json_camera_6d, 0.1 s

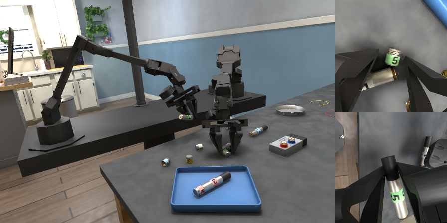R 97 21 894, 42 90 -9, 71 -39 -59, 19. L 191 129 737, 4 100 -7, -97 2 -24, 41. Camera 370, -10 -95 -29
{"right": {"position": [0.097, 0.021, 0.894], "rotation": [0.570, -0.181, 0.801, 0.706, -0.391, -0.591], "gripper": 0.019}, "left": {"position": [0.191, 0.129, 0.737], "rotation": [0.234, -0.076, -0.969, -0.971, 0.021, -0.237], "gripper": 0.041}}

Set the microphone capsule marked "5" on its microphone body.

{"right": {"position": [0.097, 0.021, 0.894], "rotation": [0.571, -0.181, 0.801, 0.706, -0.390, -0.591], "gripper": 0.009}, "left": {"position": [0.191, 0.131, 0.736], "rotation": [0.235, -0.082, -0.969, -0.971, 0.018, -0.237], "gripper": 0.016}}
